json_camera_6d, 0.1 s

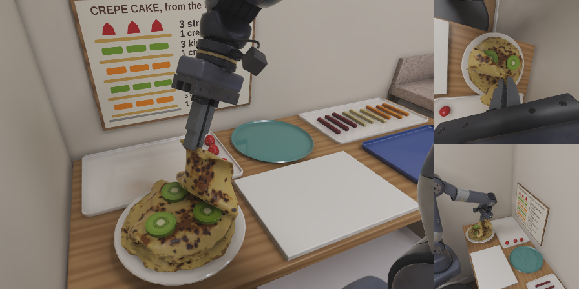R -37 -4 448, -28 94 18, -58 -1 -82, 5. Base. Camera 437, -1 -85 -53
{"arm": {"position": [-0.037, -0.004, 0.448], "rotation": [0.768, 0.330, -0.548, -0.577, -0.014, -0.817], "gripper": 0.005}, "base": [0.000, 0.000, 0.000]}

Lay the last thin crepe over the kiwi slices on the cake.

{"arm": {"position": [-0.052, 0.022, 0.442], "rotation": [0.768, 0.337, -0.545, -0.587, 0.030, -0.809], "gripper": 0.006}, "base": [0.000, 0.000, 0.000]}
